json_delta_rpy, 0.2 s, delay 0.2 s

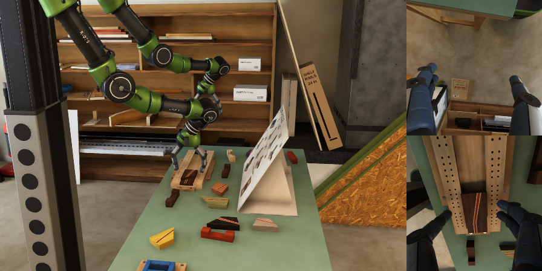R 433 49 55, 0 0 -100, 100 -4 0, 82, tips 0 -50 145, 12 49 146, -12 49 147. L 442 594 138, 0 0 -100, -100 0 0, 126, tips 0 75 145, 12 -74 147, -12 -74 147. Base. Camera 656 -1383 650, -11 94 -31, 99 11 -1

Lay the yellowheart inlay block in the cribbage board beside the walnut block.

{"right": {"position": {"x": -2.0, "y": -33.1, "z": 13.2}, "rotation": {"roll": 3.3, "pitch": -7.4, "yaw": 5.4}}, "left": {"position": {"x": 0.2, "y": 0.3, "z": -0.3}}}
